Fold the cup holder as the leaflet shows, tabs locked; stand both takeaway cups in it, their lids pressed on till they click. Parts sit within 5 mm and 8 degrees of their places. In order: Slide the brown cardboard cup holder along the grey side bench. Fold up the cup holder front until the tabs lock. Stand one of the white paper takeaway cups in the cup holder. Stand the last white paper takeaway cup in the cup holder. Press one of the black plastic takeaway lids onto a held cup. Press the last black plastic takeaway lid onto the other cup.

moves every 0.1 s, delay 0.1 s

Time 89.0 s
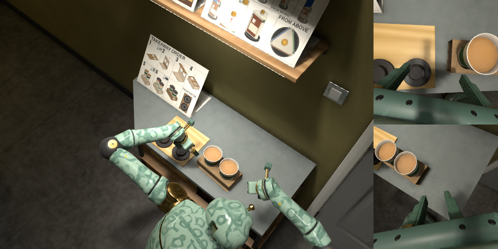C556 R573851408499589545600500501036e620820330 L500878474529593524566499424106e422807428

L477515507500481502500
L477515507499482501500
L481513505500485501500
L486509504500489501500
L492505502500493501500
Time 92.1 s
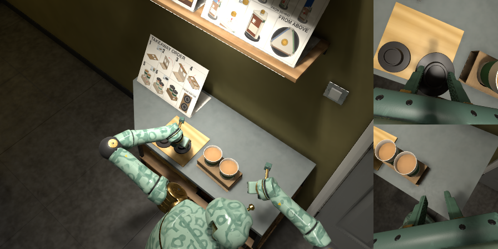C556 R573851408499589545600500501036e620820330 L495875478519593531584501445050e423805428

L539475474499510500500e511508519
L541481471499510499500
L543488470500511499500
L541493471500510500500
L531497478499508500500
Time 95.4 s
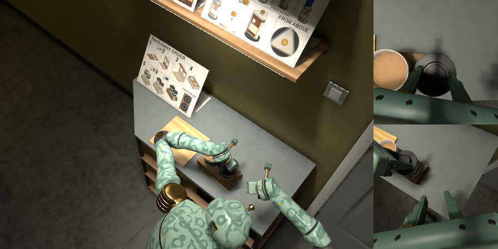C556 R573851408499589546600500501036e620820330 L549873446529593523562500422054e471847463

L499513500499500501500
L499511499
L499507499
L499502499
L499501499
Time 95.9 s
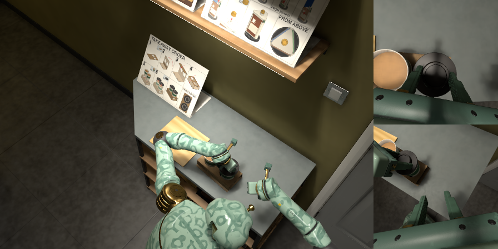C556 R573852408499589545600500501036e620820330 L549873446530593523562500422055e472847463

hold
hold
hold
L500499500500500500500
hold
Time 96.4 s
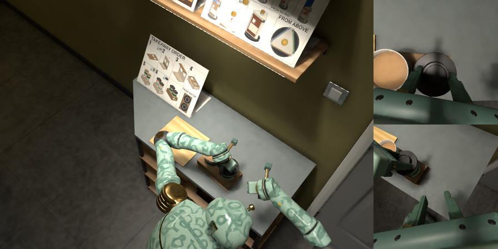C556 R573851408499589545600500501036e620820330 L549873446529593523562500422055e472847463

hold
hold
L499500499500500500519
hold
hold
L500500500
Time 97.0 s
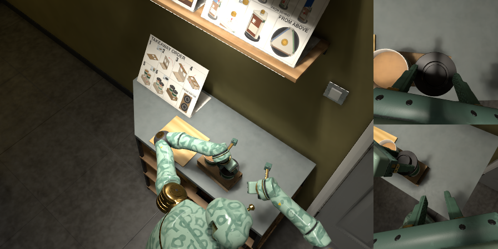C556 R573851408499589545600500501036e620820330 L548873446529593523562500422074e472847463

L500499500
L498493499
L495486498
L484483505500496500500
L470484515500490500500
L459490524500485500500
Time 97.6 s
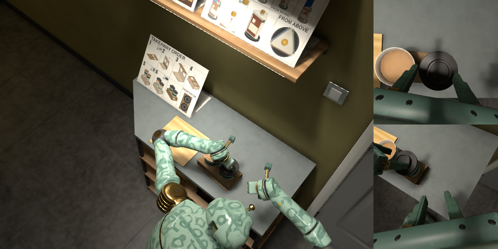C556 R574851408499589545600500501036e620820330 L542867448527593525567500426074e466843462

L454498529501483500500
L453502531501482501500
L453503531500482501500
L452504531500482500500e449454462
L452506530501482500500
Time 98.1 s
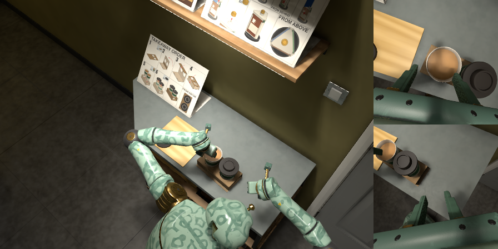C556 R573851408499589545600500501036e620820330 L517868465518593533587501451074e436824448

L453508530501482500500
L454510530501482500500
L454512530501482500500
L453514529501483500500e485493478
L454516528501483500500e489497483
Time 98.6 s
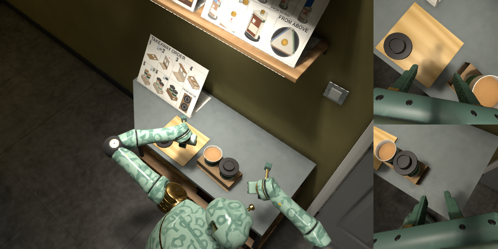C556 R573851408499589545600500501036e620820330 L493874481507592538598500482074e423814432

L455517528501483501500e492499488
L457518528501484501500
L460517526501485501500
L467513520501488501500
L477509514501491500500
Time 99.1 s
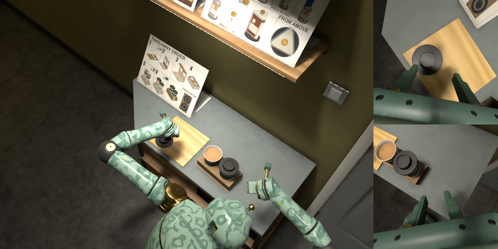C556 R573851408499589545600500501036e620820330 L472882493497592539600500508074e420814428

L488505508500495500500
hold
L500500500
hold
hold
hold
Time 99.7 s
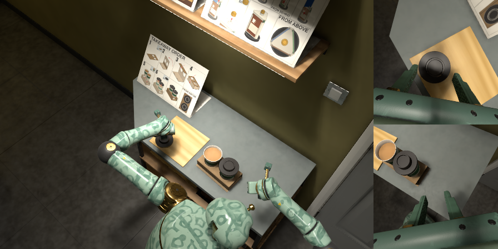C556 R573851408499589545600500501036e620820330 L468884496494592539599500514074e420814428

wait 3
L500508501501500500500
L500517503
L499525506
L499529508
L499525506
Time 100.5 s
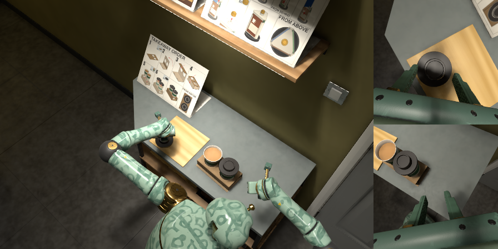C556 R573851408499589545600500501036e620820330 L468891498494592539599500514074e421816430

L499517503
L499508501
hold
hold
L500500500500500500474
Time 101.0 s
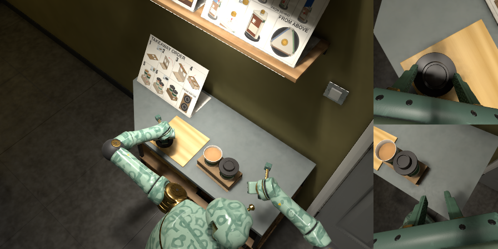C556 R573851408499589545600500501036e620820330 L467899500494592539599500514074e422818433

hold
hold
hold
L500499500
L500493500e497502497
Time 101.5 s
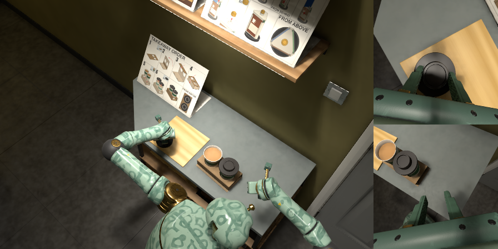C556 R573851408499589545600500501036e620820330 L467899500494592539599500514052e423818433

L500484500
L499472500
L500463499
L507459495500503500500
L515460490500506500500
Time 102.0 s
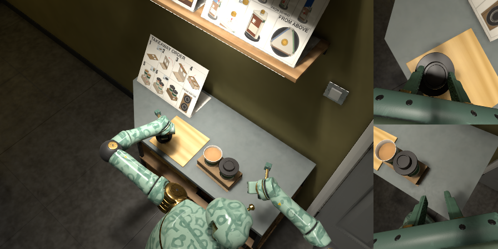C556 R573851408499589545600500501036e620820330 L469884499495592539599500512050e421815429

L525467483500510500500
L533475477500514500500
L538483474500517500500e501501503
L539487473500517500500e503504507
L540488473500517499500e505504509
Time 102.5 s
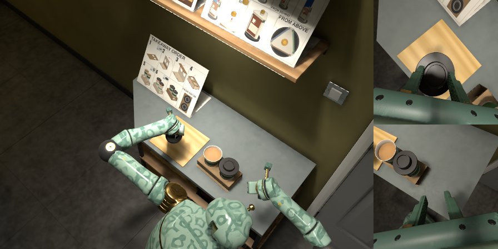C556 R573851408499589545600500501036e620820330 L484872489503592540600501490050e421813429

L540489472499517499500e509505513
L538490473499517500500
L535490476500515500500
L528492481500512499500
L519495487499508499500
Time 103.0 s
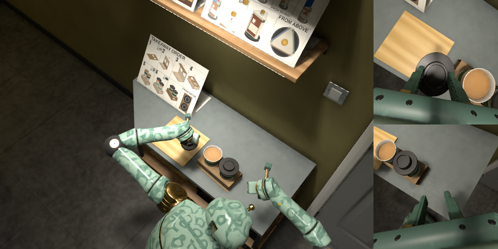C556 R573851408499589545600500501036e620820330 L504866475515591538592501461050e426816437

L509497493499504499500
L503499497500502500500
hold
hold
L507500497
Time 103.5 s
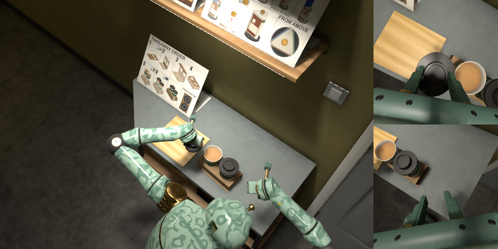C556 R573851408499589545600500501036e620820330 L507865473517592536590501457049e427816438

L516500494
L524501490
L528501488
L531501487
L531501488
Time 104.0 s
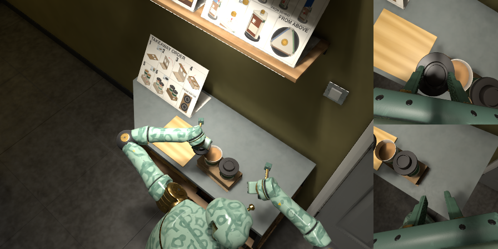C556 R573851408499589545600500501036e620820330 L519866468517592536590501457049e439827451

L529504489
L524506490
L515509493
L506511496
L500511498
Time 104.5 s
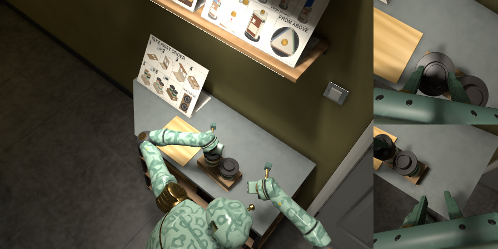C556 R573851408499589545600500501036e620820330 L530870464517592536590500457052e453842459

L499509499500500500508
L499508500
L499510500500500500508
L499512500
L500512500500500501508
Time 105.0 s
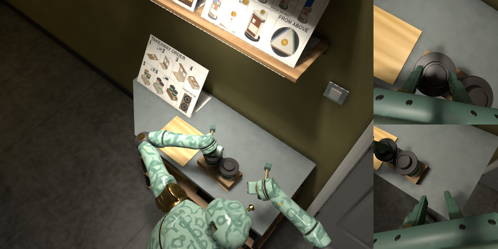C556 R573851408499589546600500501036e620820330 L530873464518591537591500457055e452842458

hold
hold
L499506500
L499502500
L499501500
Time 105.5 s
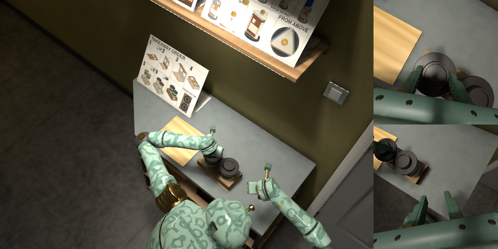C556 R574852408499589545600500501036e620820330 L530873464518591537590500457055e452842458

hold
hold
hold
L500500500500500500500
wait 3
L499500500500500500519
hold
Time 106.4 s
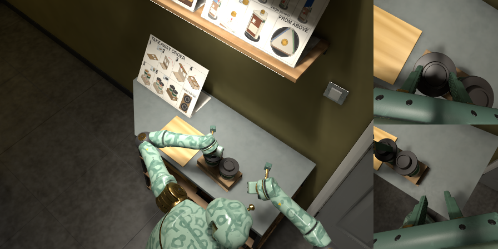C556 R573851408499589545600500501036e620820330 L530873464517592536590500457055e452842458

hold
L500500500
hold
L500494500
L500486500
L499474497
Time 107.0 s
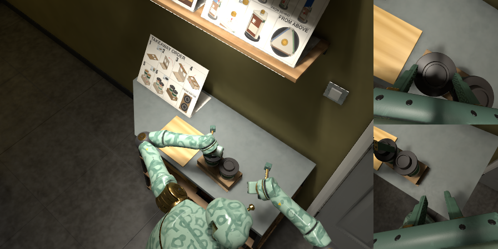C556 R573851408499589545600500501036e620820330 L530871464517592536590500457074e453841458

L497464493500500501500
L495460489e511485506
L494460486e508480505
L494467488e505481503
L495476491e504483501
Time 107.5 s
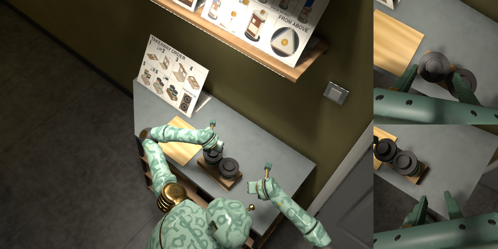C556 R573852408499589545600500501036e620820330 L528855460517592536591500458074e457836460

L497487495e501492501
hold
hold
hold
L500499499
hold
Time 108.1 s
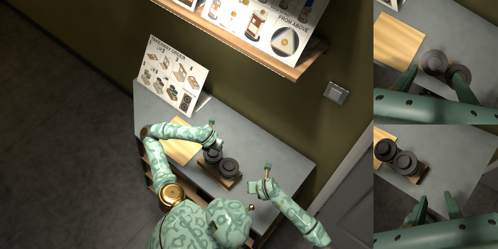C556 R573851408499589545600500501036e620820330 L527848458517592536591500458074e458831461

hold
hold
hold
hold
hold
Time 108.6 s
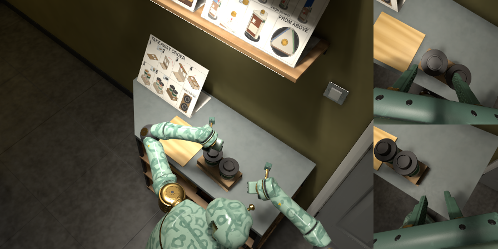C556 R573851408499589545600500501036e620820330 L527848457517592536591500458074e458831461

hold
hold
hold
hold
hold
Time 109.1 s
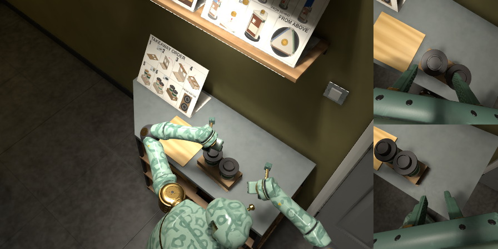C556 R573851408499589545600500501036e620820330 L527848457517592536591500458074e458831461

done
